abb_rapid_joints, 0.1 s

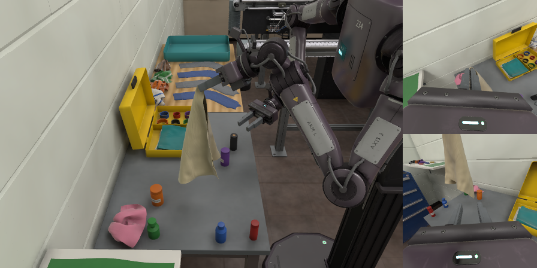R joints 41 65 -121 112 53 5 48, 384 -141 226, 75 63 -21, 65 -76 0, 35. L joints 21 18 -38 131 23 -85 -10, 529 60 491, 83 -18 -53, -37 -88 -29, 2. Torso joints 929. Base. Camera 503 854 905, 4 -81 -59, -100 -3 -2
T_ROB_R: MoveAbsJ [41.4,65.3,-120.9,111.6,53.4,5.0,47.8], vmax, fine, tool0;
T_ROB_R: g_MoveTo 34.8;
T_ROB_L: MoveAbsJ [21.1,17.9,-37.7,131.3,22.9,-85.4,-9.9], vmax, fine, tool0;
T_ROB_L: g_MoveTo 1.8;
Set_torso [929.1];
Set_base [0.0,0.0,0.0];

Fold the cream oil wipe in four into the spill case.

T_ROB_L: g_MoveTo 0.7;
